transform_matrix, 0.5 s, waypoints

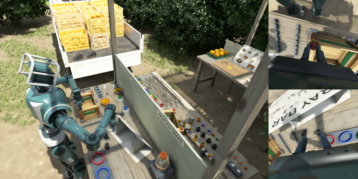R 381 -331 214, 0 -1 -100, -21 -98 1, 44. L 269 90 158, 0 1 -100, 21 98 1, 21. Base. Camera -16 -1172 1297, 47 64 -61, 81 -59 0
right matrix: 0.978 -0.209 -0.004 0.381 -0.209 -0.978 -0.006 -0.331 -0.003 0.007 -1.000 0.214; gripper: 0.044
left matrix: -0.978 0.206 -0.002 0.269 0.206 0.978 0.006 0.090 0.003 0.006 -1.000 0.158; gripper: 0.021
base: 0.000 0.000 0.000

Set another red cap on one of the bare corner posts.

right matrix: 0.978 -0.209 -0.004 0.382 -0.209 -0.978 -0.006 -0.331 -0.003 0.006 -1.000 0.214
left matrix: -0.978 0.206 -0.001 0.269 0.206 0.978 0.006 0.090 0.002 0.006 -1.000 0.157; gripper: 0.032
